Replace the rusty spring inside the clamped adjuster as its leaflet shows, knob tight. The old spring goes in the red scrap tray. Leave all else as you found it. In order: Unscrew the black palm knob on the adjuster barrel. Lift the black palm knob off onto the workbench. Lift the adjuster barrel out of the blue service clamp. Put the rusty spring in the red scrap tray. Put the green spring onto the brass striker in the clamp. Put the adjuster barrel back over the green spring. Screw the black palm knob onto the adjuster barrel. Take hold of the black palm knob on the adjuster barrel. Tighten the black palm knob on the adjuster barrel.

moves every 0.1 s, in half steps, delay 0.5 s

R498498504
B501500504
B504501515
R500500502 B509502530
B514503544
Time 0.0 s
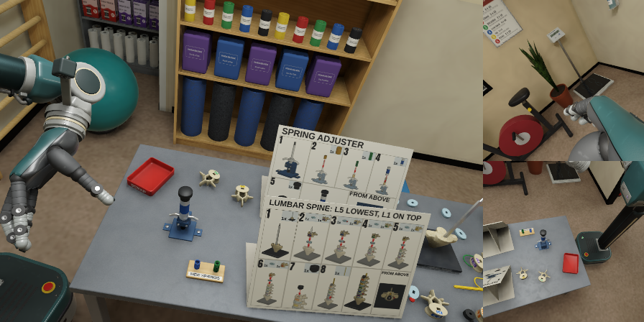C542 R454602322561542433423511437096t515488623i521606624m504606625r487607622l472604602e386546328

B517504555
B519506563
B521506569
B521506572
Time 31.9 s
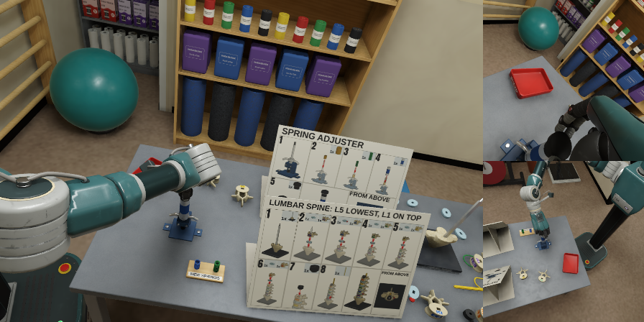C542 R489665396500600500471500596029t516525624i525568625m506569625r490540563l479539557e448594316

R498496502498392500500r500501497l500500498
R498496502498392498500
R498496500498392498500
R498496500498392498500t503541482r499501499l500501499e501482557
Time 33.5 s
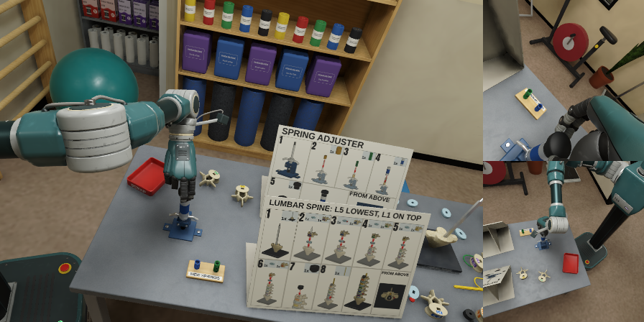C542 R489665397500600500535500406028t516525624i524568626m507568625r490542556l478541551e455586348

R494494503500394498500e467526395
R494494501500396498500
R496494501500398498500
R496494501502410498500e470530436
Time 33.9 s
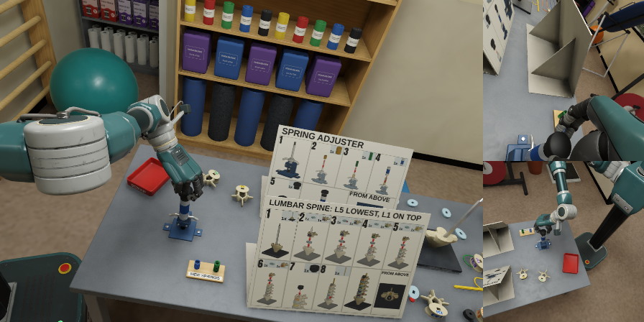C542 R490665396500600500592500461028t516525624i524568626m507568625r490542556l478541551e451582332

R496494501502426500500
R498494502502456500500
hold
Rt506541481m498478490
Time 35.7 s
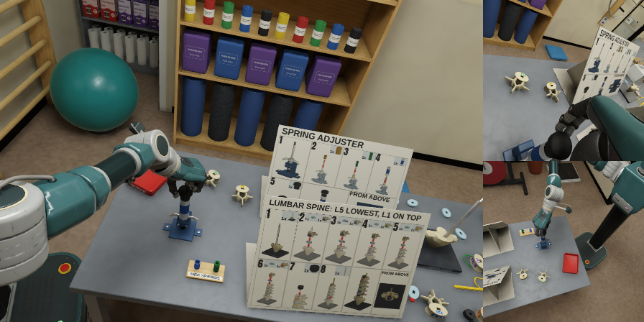C542 R489665396500600500589500545039t513520625i524573626m507575626r490543557l478541552e444592310

R498500500498608502500r500500502
R498500502498606502500r500500502e518500585
R496502501498606502500r500500502l501500501e510490582
R496500500498608502500r500500502e504482577
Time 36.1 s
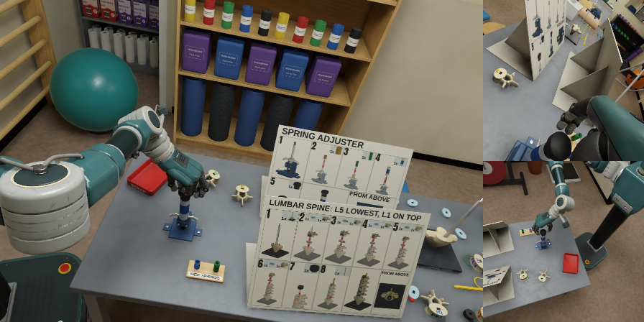C542 R490665397500600501598500478044t514517624i523575626m507576625r490541562l478540556e451592323

R498498500500608502500
R500498502500606500500l500499501
R498500500500606502500
R498500500500606500500
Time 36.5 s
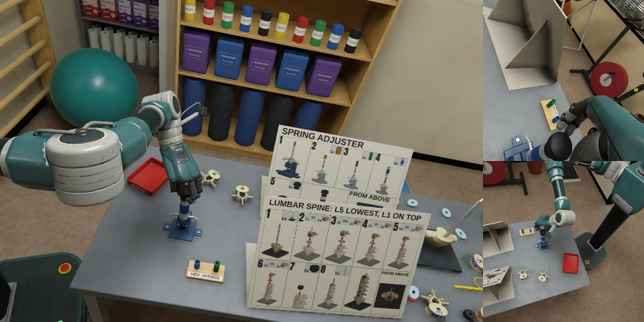C542 R489665397500600501543500410042t515518624i524575626m507575625r490541564l478540558e457591346

R498500500500606500500
R496498500500606500500
R496498500500606500500
R498500500502606500500
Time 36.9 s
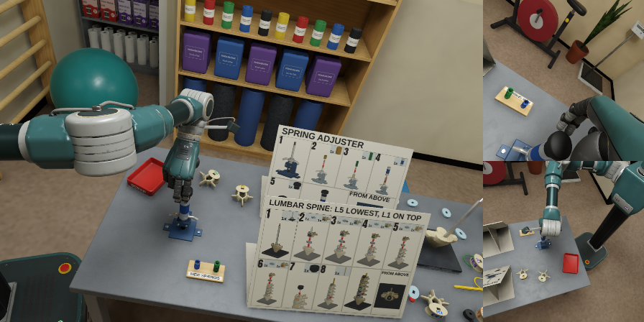C542 R490665397501600500464500407042t515518624i524575626m507575625r490540566l479539560e458595355

R498500500502606500500e492506433
R496498500500606498500
R496496500500608498500
R496498500502608498500
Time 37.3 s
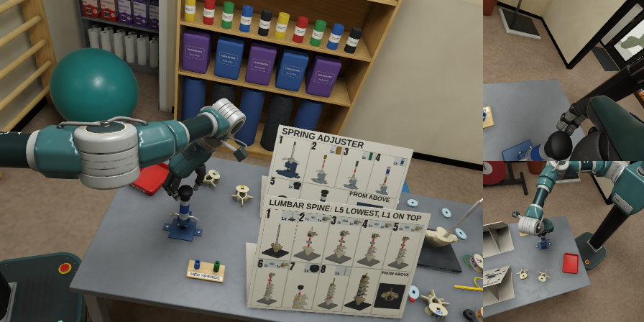C542 R489665397500600500408500462042t515518624i524575626m507575625r490540566l479539560e458600351

R496498500502606498500
R496498501502604498500e461478412
R496498503502592498500
R496498503502574498500
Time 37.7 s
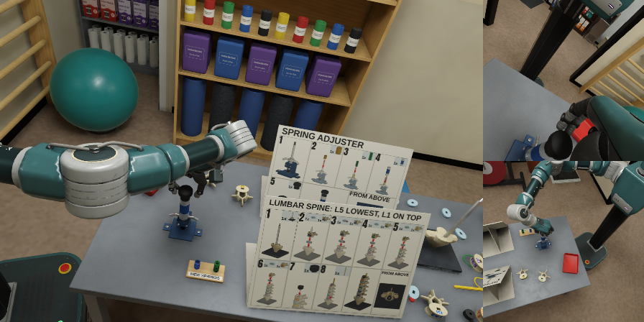C542 R490665397500600499409501540042t515518624i524575626m507575625r490540566l479539560e456600333

R496498503502544498500
hold
hold
hold
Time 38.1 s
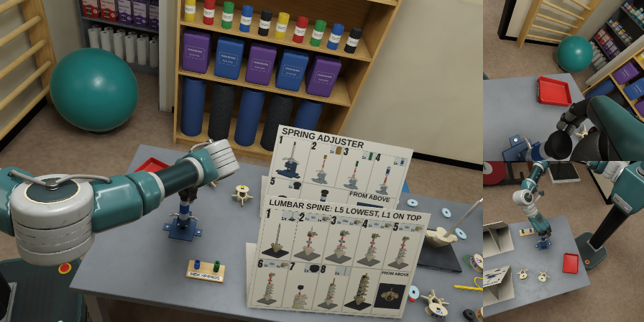C542 R490665396500600499465501594042t515518624i524575626m507575625r490540566l479539560e448596315

R496500500500502500500t500502500i500496499m500498500
R496500500500504500500t500505500i500493499m500495500
Ri500494500m500495500
R498498502t500504500i500496500m500495500
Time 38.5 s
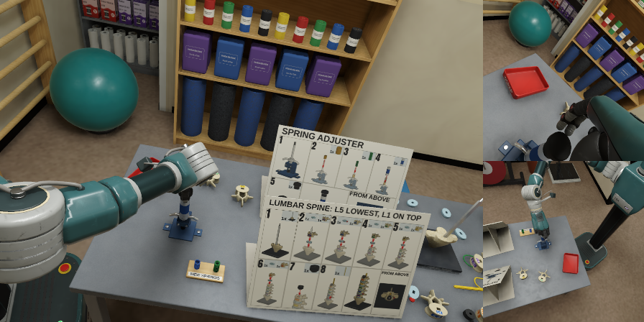C542 R489665397500600500491500600042t515518624i524575626m507575625r490540566l479539560e445594312

Rt500504500i500501500m499500500
R498498502500496500500t500507499i500496499m500496499l500500499
R498498500500472500500t502523494i499487497m500489496r500500497l501501498
R498498502498442498500t504537485i498479493m499481492l501500497
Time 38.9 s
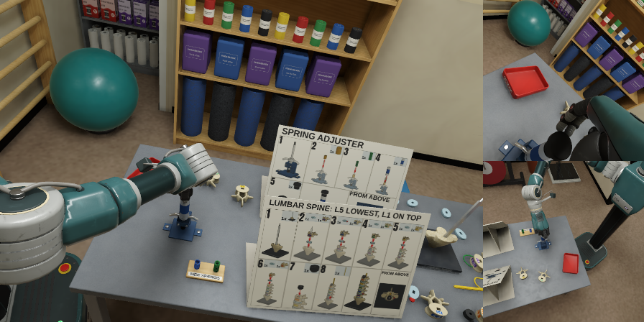C542 R489665396500600500493500600035t515521624i524571625m507572625r490540566l479539560e445594311

R500498502498418498500t504539483i497478493m499479491r500500497l501500497
R500496502498402500500t504540482i496477492m499478491r500500497
R498496502500394500500r500500497l501500497
R498494502500392500500r500500497
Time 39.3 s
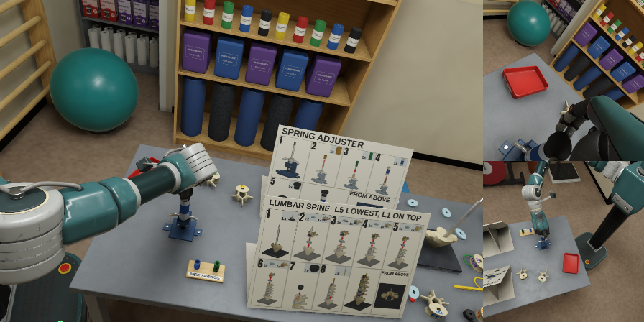C542 R489665396500600500489500599031t515524624i524570625m506570626r490540566l479539559e446595312

R498494502498392500500r500500497l500500498e527502604
R498494502498392500500t503539482r500501497l500500498
R498494502498390498500
R498494502498392498500
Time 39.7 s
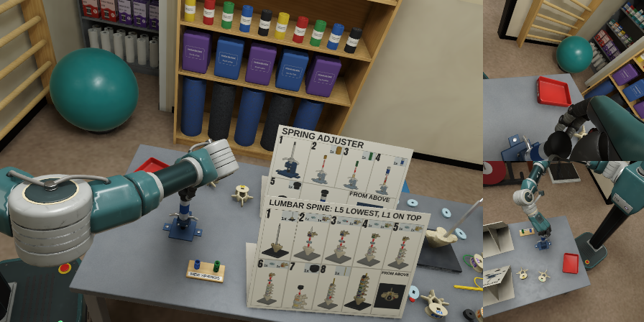C542 R489665396501600500439500579028t516526624i524569625m505569625r490540562l479539556e452599323

R498494502498392498500t502540482r499501498l500501499e502470565
R498494502498392498500
R496494501498392498500
R496494501498392498500r500502499l500501499e495466509
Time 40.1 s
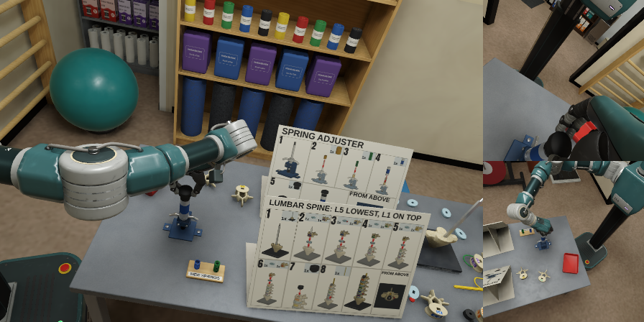C542 R490665396500600501400500500028t516526624i523568625m505569625r491541558l479539553e458601347

R496494501498392498500
R496494501498392498500
R496494501498392498500
R496494501500392498500t501540481l500501500
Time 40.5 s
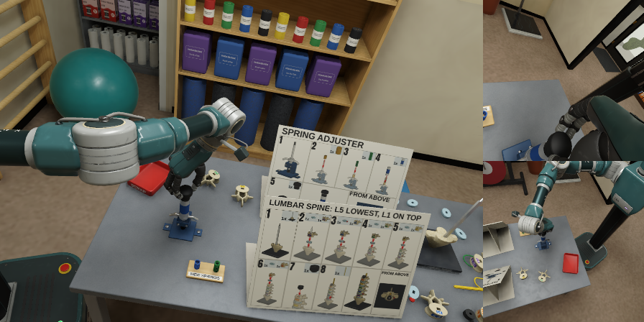C542 R490664397500600501431501428028t516526624i523568625m505568625r490542556l479540552e458595355

R496494501500392498500
R496494501500392498500
R496492501500392498500
R496492500500392498500
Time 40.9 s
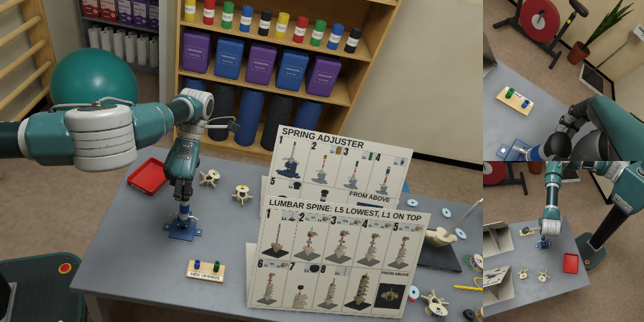C542 R490664397500600500505500400028t516526624i523568625m505568625r490543556l478541551e456587351

R496492500502392498500
R496496501502392498500
R496498501500394498500
R496498501500396498500
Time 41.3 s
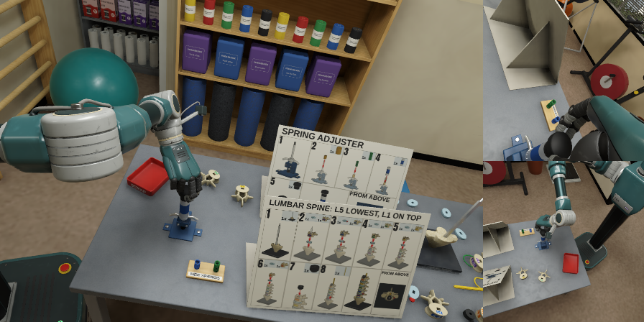C542 R490665397500600500569500427028t515525624i523568625m505568625r490543556l478542551e454584341

R496498500502408500500e469524440
R496498500502426500500e478534451
R498498500502456498500
R498496500502484498500
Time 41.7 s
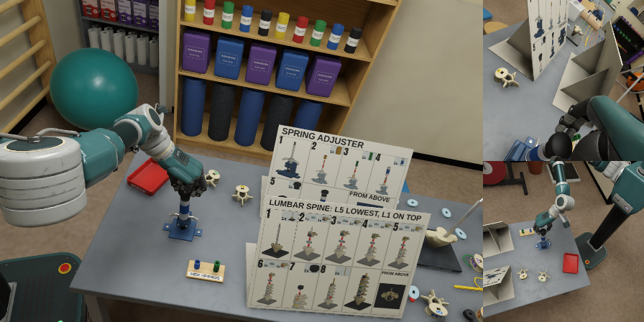C542 R489664397500600499600500510028t513525624i523567625m505569625r490543556l478542551e446585317

hold
R498498502502500500500
hold
R498496502t505538484i498480493m501480491
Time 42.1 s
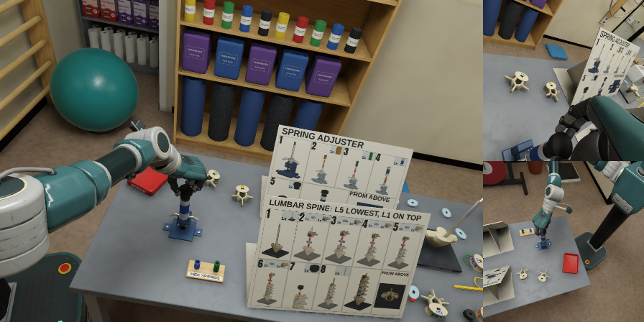C542 R489664396500600499575501566028t513525624i523567625m505569625r490543556l478542551e441590307

R496480500500502500500t504533487i498482494m501482492
R495464493500508500500t504530489i498484495m501484493
R486472468500530500500t504528491i497486496m500485494
R475494442500556500500t504527491i497487496
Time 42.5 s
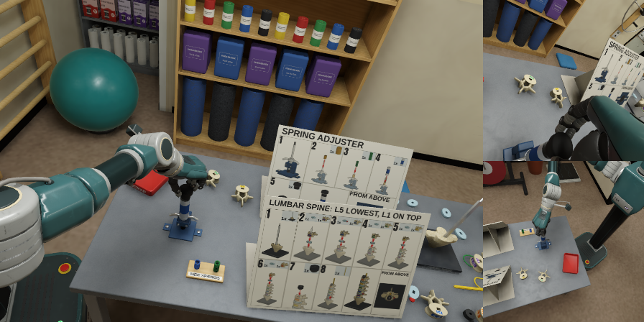C542 R489664396500600500573500568028t512525624i523567625m505569625r490543556l478542551e441590307

R472522434500570500500t505525492m499486495e479512471
R477546441500574500500i498488496m499487495e497516492
R481564455500576500500t505524493i498488497e518520516
R484578466500578502500
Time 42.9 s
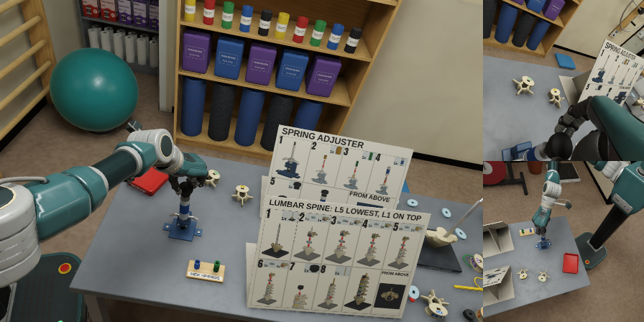C542 R489659395500600500577500564028t512525624i525567625m507569625r490543556l478542551e438588304

R487586472498578502500
R491592477498576502500t504523493m499488496
R490590483498568500500
R492586487498558500500m500488496
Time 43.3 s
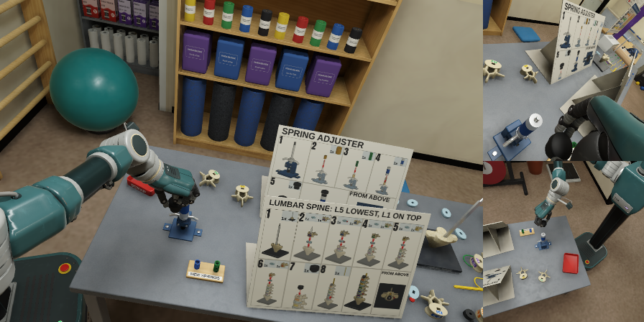C542 R484664382500600501597499524029t513525624i524567625m507569625r490543556l478542551e436591300

R493576493500536500500
R494564497500516500500
R496548500
R498532502e506512513
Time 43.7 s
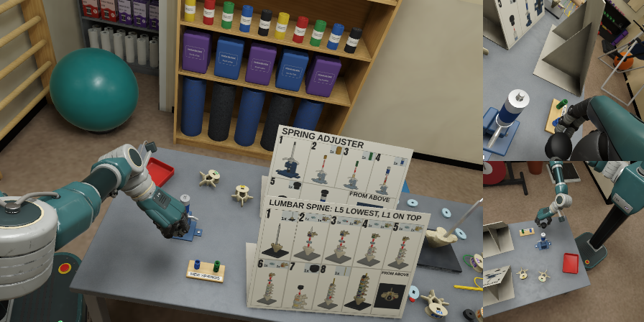C542 R482684375500600501592500461029t514524624i524567625m506569625r490543556l478542551e447601312

R498516502
hold
hold
Rt502513497i498493498m500494498
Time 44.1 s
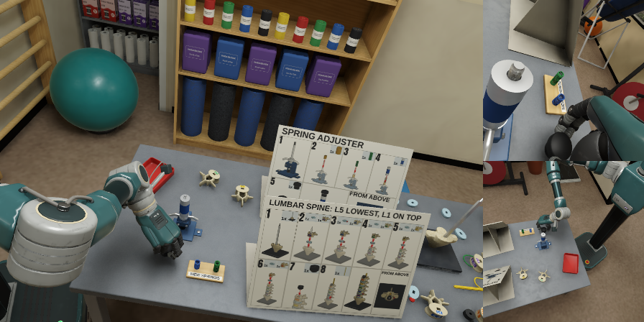C542 R481700373500600500581500441029t514524624i524567625m507569625r490543556l478542551e450610318

R498500502t500501500i500499500m500499500
Rt500499500i500501500m500501500
Rt500499500i500502500m500502500
Rt500499500i500502500m500502500
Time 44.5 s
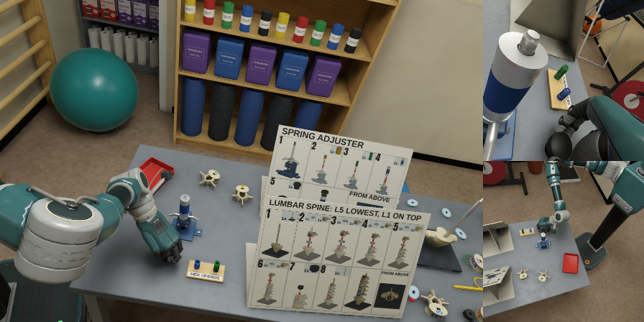C542 R481703373501600500581499441030t514523624i524567625m507569625r490543556l478542551e451610319

R496496500t500498500i500503500m500503500
R496480500t501494500i500507500m500506500r500499502l500499501
R498460502t501496500m500505500r500498506l501498505
R500436504502506498500m500502500r500499504l500499504
R499418508505514495500r500497504l501498504
R498410516507524489500i499500500r500498504l501498503
R497410522510534483500l501499503
R498414530512538481500r500500502
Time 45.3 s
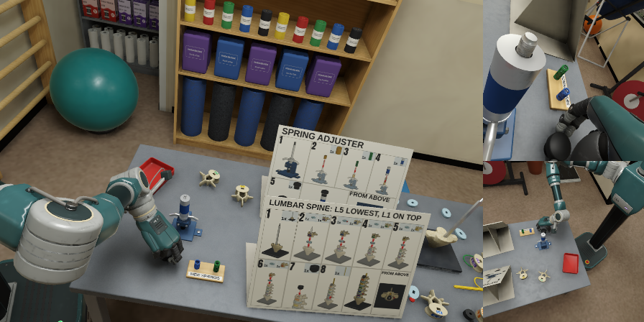C542 R481700373500600500581500441042t514518624i524574626m507575625r490543557l478541552e450608318

R500420536514538482500r500500502e510472530
R504432549514538482500l500500501
R504450563514538482500e522474565
R510480568512534485500r500501501e524478582
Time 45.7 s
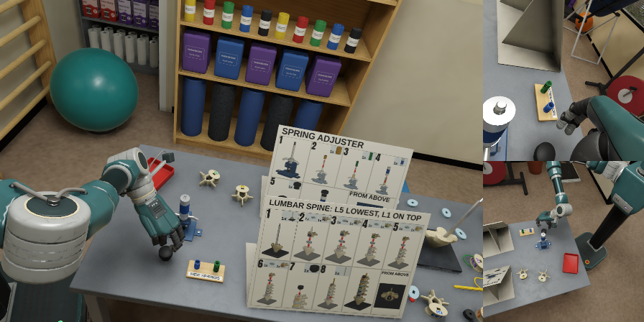C542 R481683376507600505572498430045t515517624i524576626m507576625r490540563l479538557e449601317

R514506562510528487500e521496573
R517532540505516493500
R516546516
R515542506
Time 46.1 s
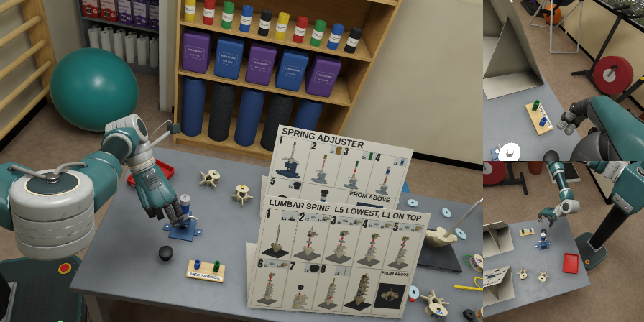C542 R483666385524597511548498412045t515517624i523576626m507576625r490540565l479539559e453595327

R510532503
R503518504
hold
hold
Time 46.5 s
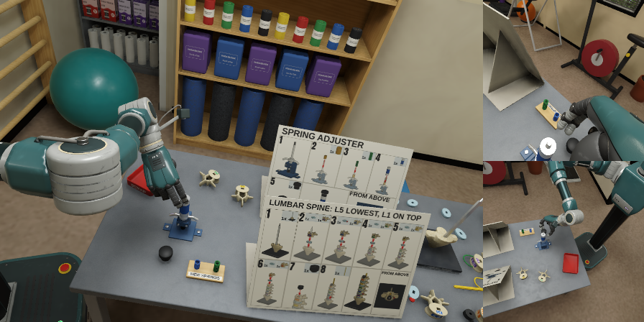C542 R487669396533594511533500405045t515517624i523576626m507576625r490540566l479539559e457597339

hold
hold
hold
hold
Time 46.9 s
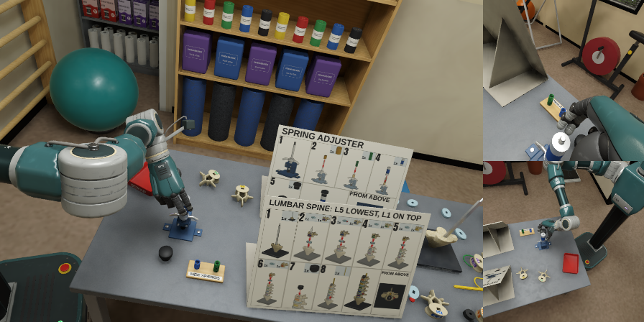C542 R489676397533594511533500406045t515517624i523576626m507576625r490540566l479539559e457600341

hold
Rt500505500i500495500m500495500
hold
Rt500505500i500495500m500495500
Rt500504500i500494500m500495500
Rt500504500i500494500m500495500
Rt500504500i500494500m500495500
Rt500504500i500494500m500495500
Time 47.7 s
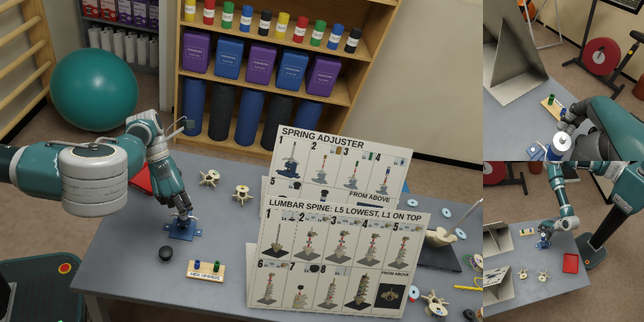C542 R489675397533594511533500406039t515519624i523574626m507573625r490540566l479539559e457600341

Rt500504500i500494500m500495500
Rt500504500i500499500m500499500
Rt500501499i500498499m500499499
Rt501508498i499494498m499495498r500500499l500501499
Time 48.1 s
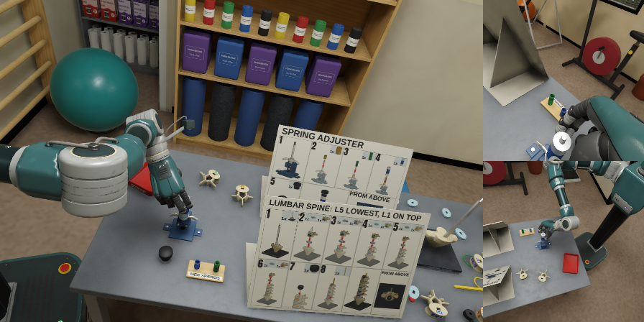C542 R489675397533594511533500406026t515525624i523565626m507566625r490540566l479539559e457600341

Rt501516496i499490497m499491497r500500497l501501498
Rt502521493i498488496m499489495l501501497
R498498502r500500497
R498488502i498488496m500489496r500500497l500500498
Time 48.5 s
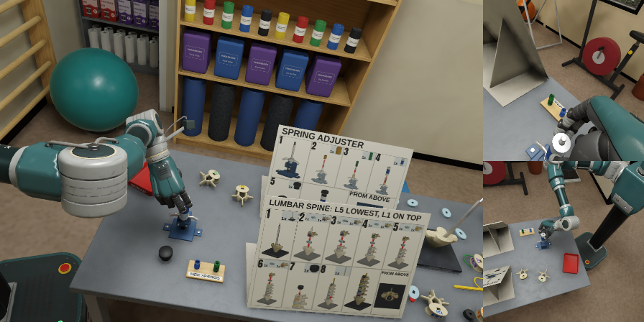C542 R489675396533594511533500406022t515527625i524563626m507565626r490540566l479539559e457600341

R498468502r500500497l500500498
R498448502t502520494r500500497l500500498
R498436502
R498428500r500501497l500501498
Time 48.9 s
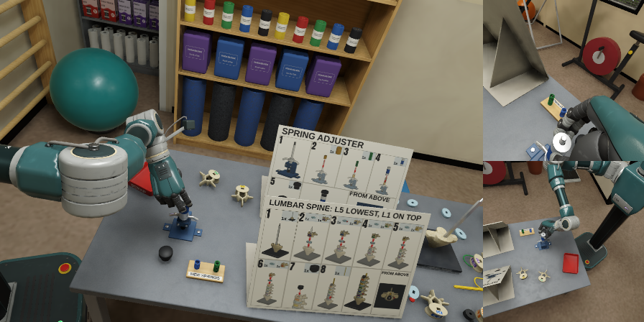C542 R489675396533594511533500406018t515530624i524562625m506563625r490540563l479540556e457600341

R498428500e489450495
R488434499e484438496
R473440493r499501498l500501498e479432493
R452468482500502500500e482452486
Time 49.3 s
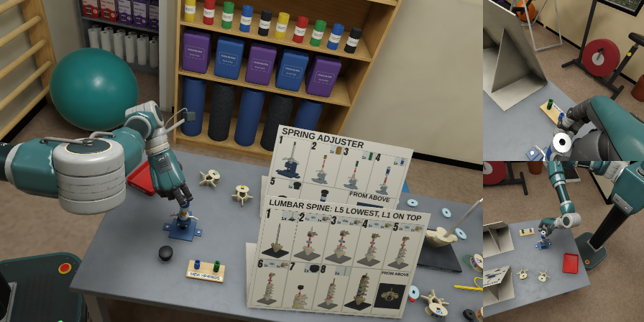C542 R489666397533594512533500406018t515529624i524561625m506562625r490540560l479540554e456595339

R429510471e490486481
R425552469500502500500
R437578474
R452592484
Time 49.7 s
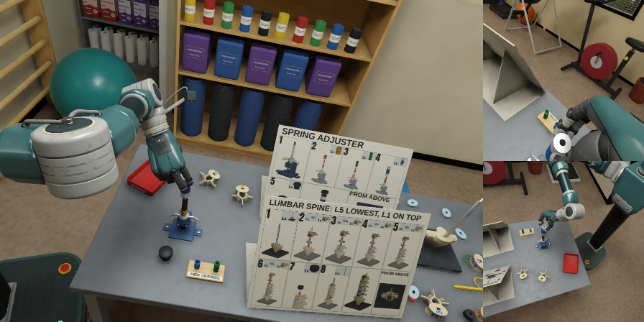C542 R487651396533594512533500406018t515529624i524561625m506562625r490542557l478541552e453582337

R463598489500502500500
R473594493
R481586494
R488572497
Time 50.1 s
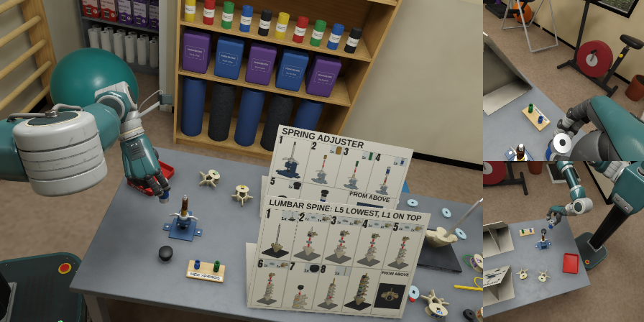C542 R472660389534593512532500405018t515529624i524561625m506562625r490542556l478542551e453584334

R494552499
R496530501
hold
R498502502e499510494
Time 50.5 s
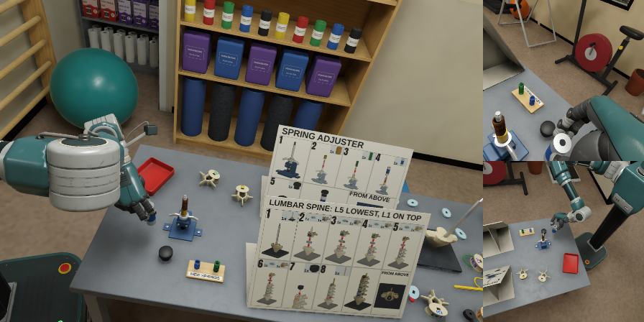C542 R467681387534593511531500405018t515529624i524561625m506562625r490542556l478542551e456597338

Re499508492
R498498500
hold
R498506500500500504500
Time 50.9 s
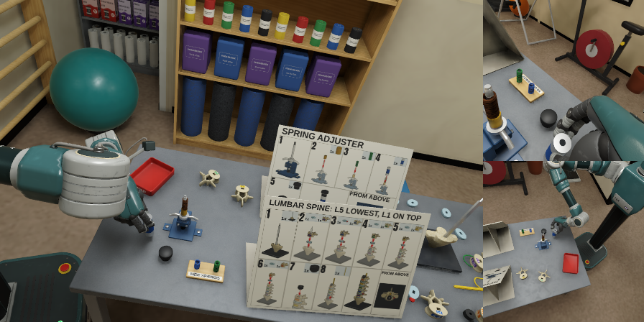C542 R466689387534593511531500405018t515529624i524561625m506562625r490542556l478542551e457602340

R500520500497500510500
R500526500497500510500
R498522502t503521493r500501500
R496512501500500502500
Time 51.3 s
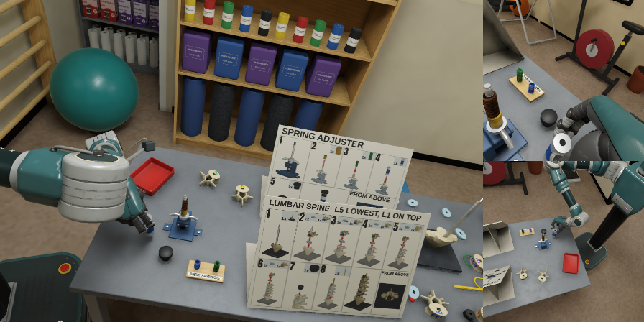C542 R466689387534593511531500405018t515529624i524561625m506562625r490542556l478542551e457603339

R498504500
hold
hold
R498500502
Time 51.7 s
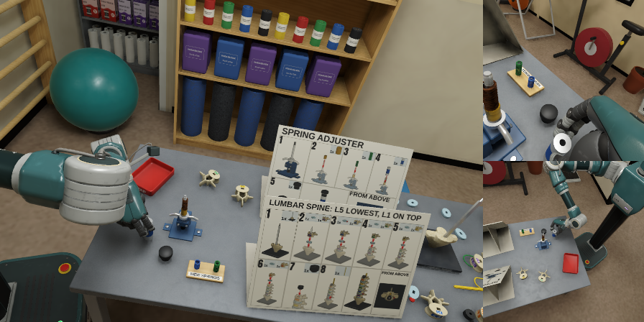C542 R466694387528595510531500405018t515529624i524561625m506562625r490542556l478542551e457605340

hold
hold
R498500502
hold
